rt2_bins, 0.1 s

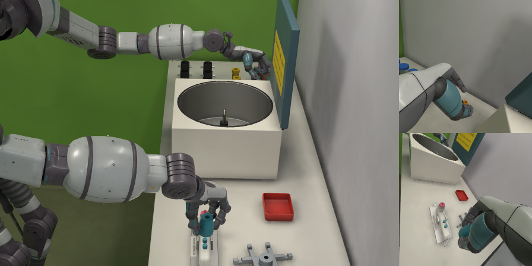R 806 -251 195, 0 1 -100, 50 86 1, 30, tips 22 29 153, 30 78 154, 6 80 155. L 775 694 164, 62 -49 -61, -61 -79 1, 24, tips 21 -27 153, 22 -89 155, 9 -54 93. Base. Camera 1110 -1410 1215, -23 82 -53, 96 29 3

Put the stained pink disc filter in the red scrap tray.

0 128 128 128 128 128 128 224 128 128 128 128 128 128 128 128 128 121 119 143 128 127 128 204 128 128 128 128 128 128 128 128 128 128 128 128
